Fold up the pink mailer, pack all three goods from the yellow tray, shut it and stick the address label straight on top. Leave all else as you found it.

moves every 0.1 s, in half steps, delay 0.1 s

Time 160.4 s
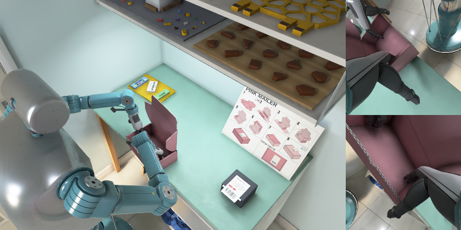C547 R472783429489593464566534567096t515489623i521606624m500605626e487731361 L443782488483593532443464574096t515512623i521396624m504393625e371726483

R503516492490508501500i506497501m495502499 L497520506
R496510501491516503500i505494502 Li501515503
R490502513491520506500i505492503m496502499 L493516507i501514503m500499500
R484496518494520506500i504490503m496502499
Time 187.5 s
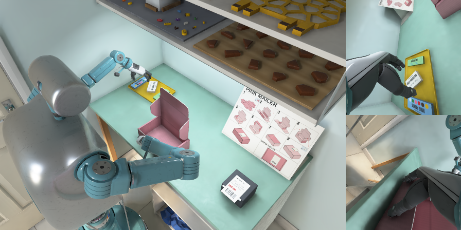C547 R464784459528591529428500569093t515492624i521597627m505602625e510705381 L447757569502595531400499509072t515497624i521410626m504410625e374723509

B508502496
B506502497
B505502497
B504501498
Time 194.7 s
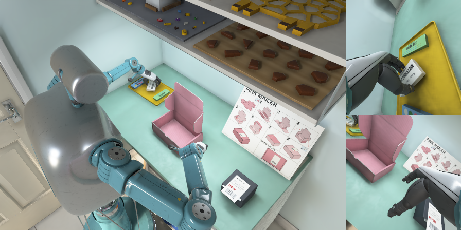C547 R521754422486598511563500578093t515492624i521597627m504601625e515691325 L460781587504595531401500515050t515488624i522423625m504422625e395725522

L500400487
L499412462498496499500
L498434430498492499500
L499464406500490500500
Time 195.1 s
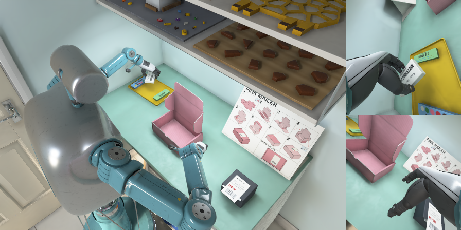C547 R521754422486598511563500578093t515492624i521597627m504601625e515691325 L460762581504595531401500513050t515488624i522423625m504422625e387725524

L501488394500488500500
L500500389498488499500
L500502389498488499500
L500500389498488499500
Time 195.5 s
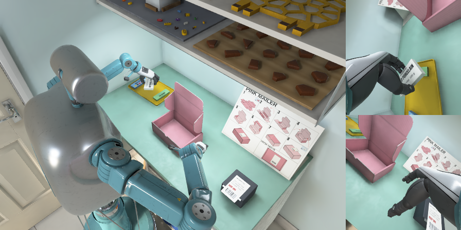C547 R521754422486598511563500578093t515492624i521597627m504601625e515691325 L460759559501595531400500504050t515488624i522423625m504422625e375732518

L501500390498488499500e489538456
L501502390500488500500
L501502390500488500500
L506500391499486502500
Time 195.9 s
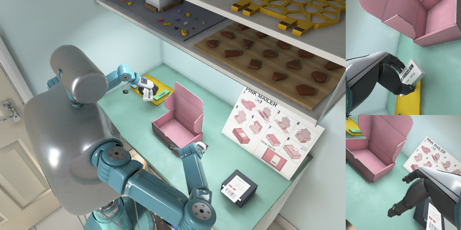C547 R521754422486598511563500578093t515492624i521597627m504601625e515691325 L460759535499595532400501495050t515488624i522423625m504422625e372740509

L513500391499482502500
L525502393500476500500
L535502396500472500500
L546502401500468500500
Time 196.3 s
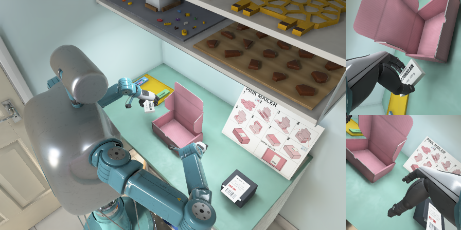C547 R521754422487598511563500578093t515492624i521597627m504601625e515691325 L463759512494595531402501479050t515488624i522423625m504422625e378747498

L553502405499464502500e592516437
L559502407500462500500e597504446
L564502413500462500500e598496439
L573506422500466500500e597488436
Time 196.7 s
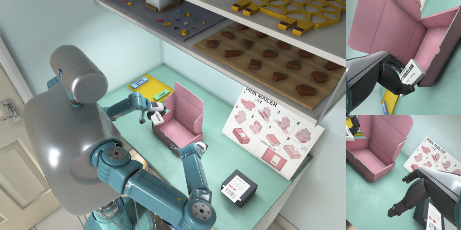C547 R521754422486598511563500578093t515492624i521597627m504601625e515691325 L475760491486595528411500454050t515488624i522423625m504422625e397751484

L583510435500472500500e593472461
L590524461500484500500e583460501
L591538487e569456525
L563566500498500499500e538470536
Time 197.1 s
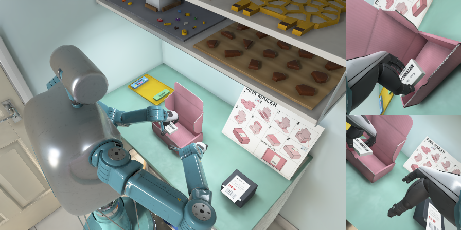C547 R521754422487598511563500578093t515492624i521597627m504601625e515691325 L492764480481595525421500439050t515488624i522423625m504422625e417746476

L528584504e508486536
L506578505e492498524
L499562504e487506507
L499550502498500499500e488508499
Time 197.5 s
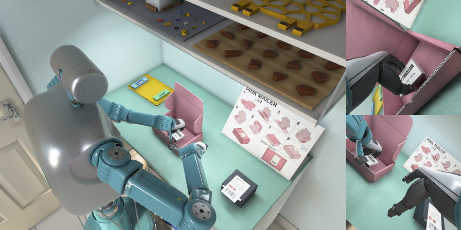C547 R521753422487598511563500578093t515492624i521597627m504601625e515691325 L499779480481595525421501439050t515488624i522423625m504422625e422741482

L499542502
L500524500
hold
L500500500
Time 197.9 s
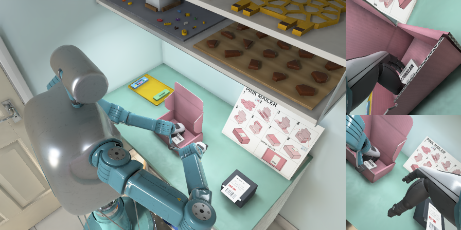C547 R521754422486598511563500578093t515492624i521597627m504601625e515691325 L499786480481595525421500438050t515488624i522423625m504422625e420742482

hold
Lt502474495i498517497m501509498
Lt501491499i499506499m500503499
Lt500501500i500499500m500499500
Lt500501500i501499500
Lt500501500i501498500m500498500
